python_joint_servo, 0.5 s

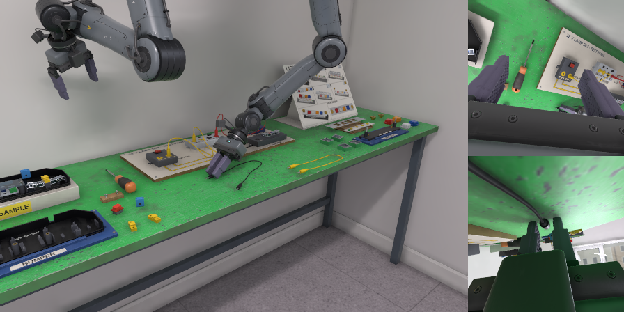R joints -3 24 -58 73 -45 -6 156, 92 6 818, -29 71 -64, -93 -38 0, 20. L joints -26 -10 27 139 74 -115 113, 216 367 1098, 36 -19 -91, 45 -82 35, 94. Torso joints 674. Base. Camera -950 412 1320, 84 -39 -37, -41 -91 2
right.servo_j([-0.045, 0.418, -1.009, 1.271, -0.789, -0.108, 2.715])
right.gripper.move(0.020)
left.servo_j([-0.460, -0.166, 0.477, 2.423, 1.298, -2.002, 1.973])
left.gripper.move(0.094)
torso.move(0.674)
base.move(0.000, 0.000, 0.000)

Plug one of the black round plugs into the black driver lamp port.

right.servo_j([-0.056, 0.440, -1.002, 1.325, -0.782, -0.132, 2.718])
right.gripper.move(0.000)
left.servo_j([-0.460, -0.167, 0.476, 2.423, 1.298, -2.002, 1.973])
